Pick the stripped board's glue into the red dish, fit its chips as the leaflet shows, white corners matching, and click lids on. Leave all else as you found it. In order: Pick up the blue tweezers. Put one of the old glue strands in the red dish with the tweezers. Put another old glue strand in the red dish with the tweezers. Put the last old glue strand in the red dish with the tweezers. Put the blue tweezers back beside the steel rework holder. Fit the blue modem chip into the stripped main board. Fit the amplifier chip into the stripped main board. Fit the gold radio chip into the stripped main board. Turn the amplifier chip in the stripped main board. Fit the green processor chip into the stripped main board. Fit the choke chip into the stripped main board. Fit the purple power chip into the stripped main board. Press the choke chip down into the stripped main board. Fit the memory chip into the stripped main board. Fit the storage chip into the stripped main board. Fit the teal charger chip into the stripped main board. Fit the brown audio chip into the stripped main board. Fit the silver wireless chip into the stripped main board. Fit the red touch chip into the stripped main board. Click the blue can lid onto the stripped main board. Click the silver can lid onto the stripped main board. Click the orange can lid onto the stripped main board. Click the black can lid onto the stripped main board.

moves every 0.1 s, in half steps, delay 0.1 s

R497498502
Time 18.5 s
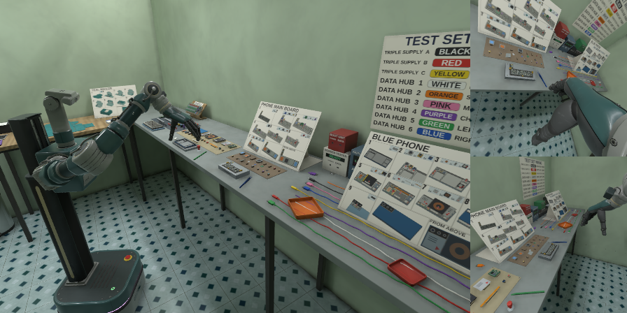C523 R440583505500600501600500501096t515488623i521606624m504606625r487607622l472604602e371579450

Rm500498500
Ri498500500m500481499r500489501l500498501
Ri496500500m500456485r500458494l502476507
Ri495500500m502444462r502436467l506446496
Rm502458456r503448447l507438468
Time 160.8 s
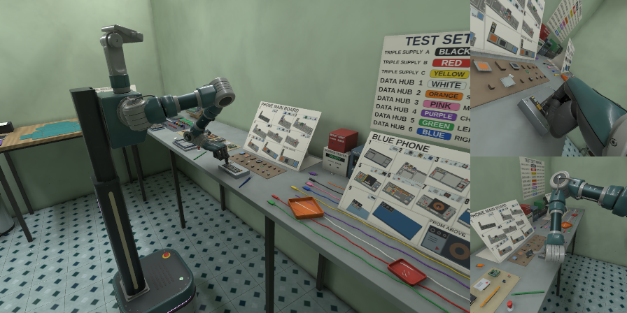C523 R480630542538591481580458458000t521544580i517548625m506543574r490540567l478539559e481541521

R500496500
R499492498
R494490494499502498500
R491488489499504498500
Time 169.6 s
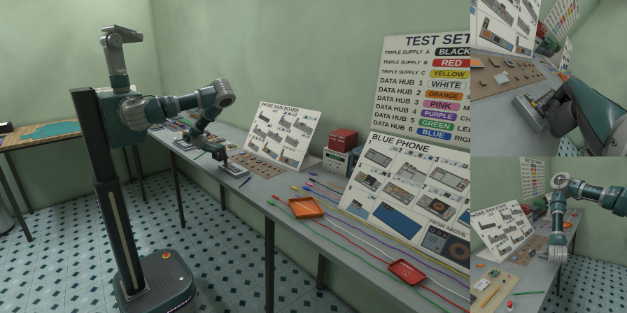C523 R479631539538590480579457456000t521544580i517548625m506543574r490540567l478539559e481542520

R494500499500508500500
R494500499500506500500
R494502499500506500500
hold
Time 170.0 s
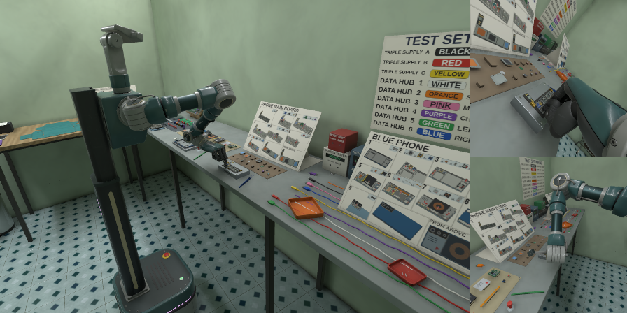C523 R479631539537590478576457452000t521544580i517549625m506543574r490540567l478539559e481543520

hold
R497500499
R498498501i500498499
R498496501
R498494501
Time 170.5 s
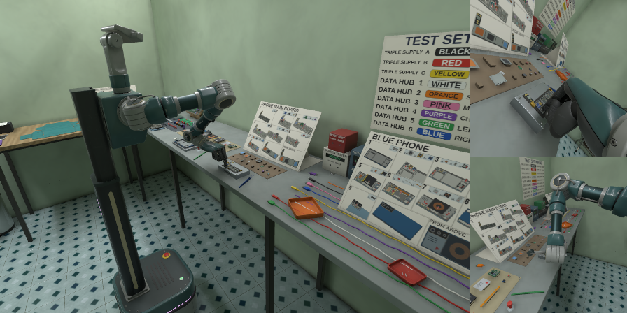C523 R479630539537590478576457451000t521544580i517549625m506543574r490540567l478539559e481543520

R497490502500496500500i500499500
R495486503500490500500i500501500
Ri500498500
R498494501i500499500
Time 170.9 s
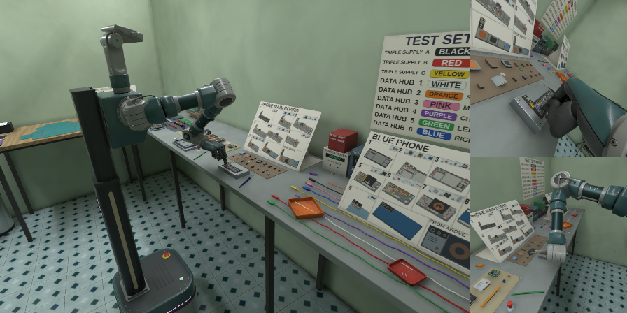C523 R478628539538590479578457455000t521544580i517547624m506543574r490540567l478539559e481541519

R498498501
hold
hold
hold
R499502498500490500500
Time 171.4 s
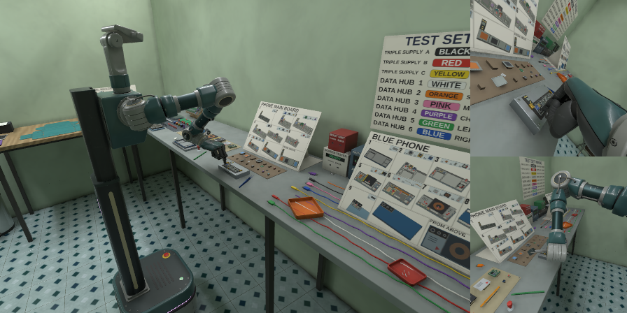C523 R479628539537590479578457455000t521544580i517547624m506543574r490540567l478539559e481541519

R499504498500484500500
R499504498500482500500
R497506499500484500500
R497506499500488500500
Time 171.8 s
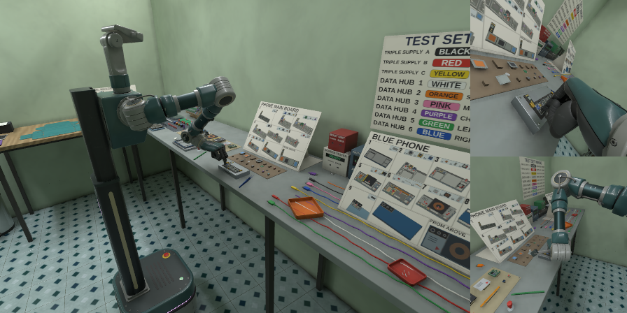C523 R479629539539590483582457463000t521544580i517547624m506543574r490540567l478539559e481540519

R497506499
R498504501
R498504501500502500500
R498502501500508500500
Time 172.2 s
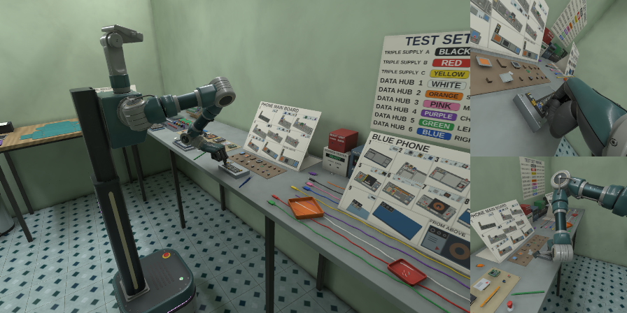C523 R479630539540590484584457466000t521544580i517547624m506543574r490540567l478539559e481540519

R497502502500514500500
R497502502500518500500i500501500
R497502502500520500500
R497502502500520500500i500502501
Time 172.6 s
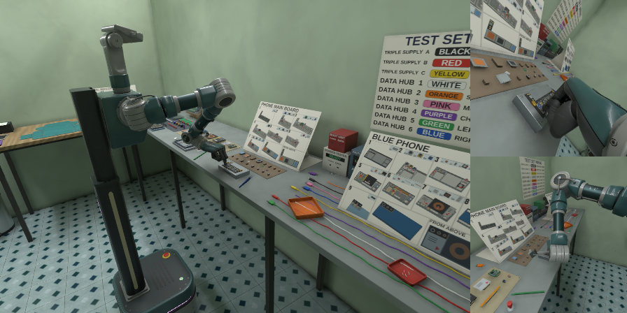C523 R479630540538590480579457457000t521544580i517547624m506543574r490540567l478539559e481542520

R497500502500520500500
R497500502500520500500i499503501
R498502501500518500500
R497502499500512500500
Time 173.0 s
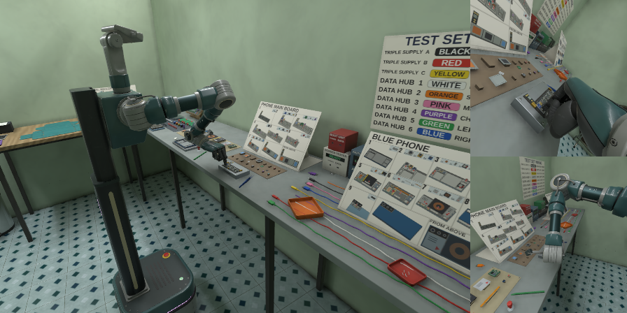C523 R479630540535590475573457446000t521544580i517549625m506543574r490540567l478539559e481544520

R497500499i500501500
Ri500499500
hold
R498496501i500501500
